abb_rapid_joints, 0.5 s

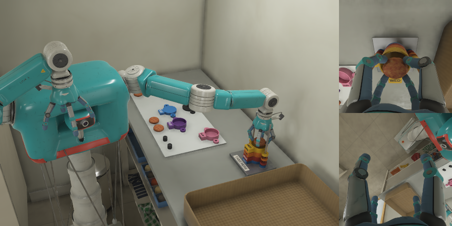R joints 112 40 -52 91 120 -115 -2, 346 -78 1313, 0 0 -100, 0 100 0, 126, tips 0 -73 123, 72 0 123, 0 72 123, -72 0 123. L joints 86 41 121 61 -99 -80 133, 377 707 982, -1 0 -100, 80 59 -1, 48, tips 0 30 123, 31 0 123, 0 -31 123, -31 0 123. Torso joints 497. Base. Camera 1299 -241 1925, -74 40 -54, 47 88 0
T_ROB_R: MoveAbsJ [112.3,40.0,-52.1,91.5,119.9,-115.2,-2.0], vmax, fine, tool0;
T_ROB_R: g_MoveTo 126.1;
T_ROB_R: Set_thumb [0.0,-72.6,123.2];
T_ROB_R: Set_index [72.4,0.0,123.3];
T_ROB_R: Set_middle [0.0,72.4,123.3];
T_ROB_R: Set_ring [-72.4,0.0,123.3];
T_ROB_L: MoveAbsJ [86.2,40.7,120.6,61.2,-99.1,-80.2,132.8], vmax, fine, tool0;
T_ROB_L: g_MoveTo 47.5;
T_ROB_L: Set_thumb [0.0,30.1,122.7];
T_ROB_L: Set_index [31.3,0.0,122.8];
T_ROB_L: Set_middle [0.0,-30.8,122.9];
T_ROB_L: Set_ring [-30.9,0.0,122.8];
Set_torso [497.2];
Set_base [0.0,0.0,0.0];

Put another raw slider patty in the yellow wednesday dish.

T_ROB_L: MoveAbsJ [85.8,40.6,120.8,61.6,-98.8,-79.8,132.4], vmax, fine, tool0;
T_ROB_L: g_MoveTo 33.1;
T_ROB_L: Set_thumb [0.0,27.1,121.7];
T_ROB_L: Set_index [26.3,1.0,121.7];
T_ROB_L: Set_middle [1.0,-24.8,120.9];
T_ROB_L: Set_ring [-26.9,1.0,121.8];
Set_base [0.1,0.0,0.0];
